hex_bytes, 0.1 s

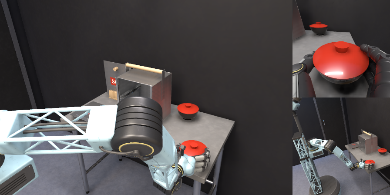R 210 766 873, 54 18 82, 84 0 -54, 123, tips 0 -74 177, 30 60 179, 0 73 178, -30 63 179. Base. Camera 1561, -1 46 89, 100 2 0

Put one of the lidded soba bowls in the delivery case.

8008008008008008004A48008147F880080E7F2800800800800800800800800800
